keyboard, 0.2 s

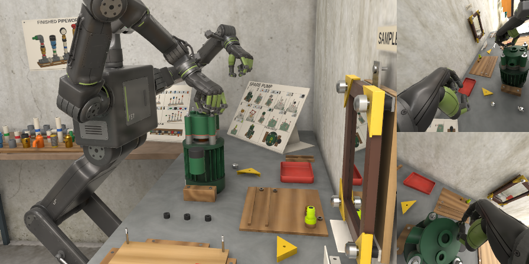R 28 229 1063, -1 100 1, 89 1 -46, 2, tips 18 34 106, 19 58 109, 7 45 63, -10 42 56, -22 42 51. L 144 150 1369, -9 97 -24, -57 15 81, 8, tips 18 -30 106, 18 -64 108, 6 -44 74, -10 -40 66, -22 -39 60. Base. Camera 487, -1 25 97, 100 5 0

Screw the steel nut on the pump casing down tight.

R> a1 e23 x2
